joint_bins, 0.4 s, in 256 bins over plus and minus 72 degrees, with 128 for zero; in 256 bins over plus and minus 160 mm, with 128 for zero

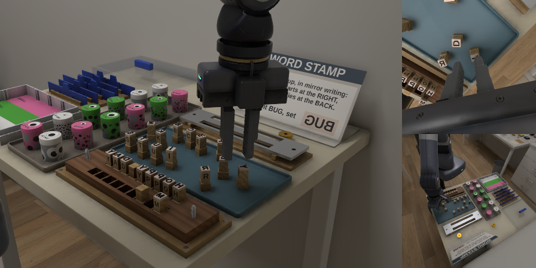R joints 48 40 91 0 50 100, 354 -329 67, 0 1 -100, 52 -85 -1, 19. Torso joints 500. Base. Camera -165 -457 333, 86 30 -41, 34 -94 1

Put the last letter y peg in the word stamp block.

128 131 125 127 128 133 45 128 128 128 128
